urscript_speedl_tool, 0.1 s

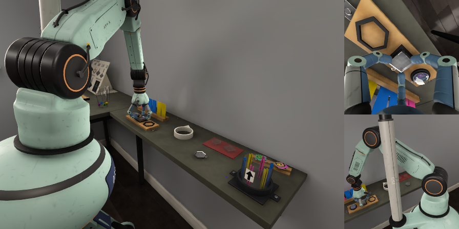R -167 386 924, 1 100 1, -83 0 56, 44, tips 0 -31 133, 25 15 132, -27 15 133. Base. Camera 410, 0 36 93, 100 -1 0

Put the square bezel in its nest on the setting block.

speedl(in_tool([0.000, -0.001, 0.019, 0.00, 0.00, 0.00]), a=5)
rq_move(202)
set_thumb([0.000, 0.000, 0.000])
set_index([0.000, 0.000, 0.000])
set_middle([0.000, 0.000, 0.000])
set_base([0.000, 0.000, 0.00])
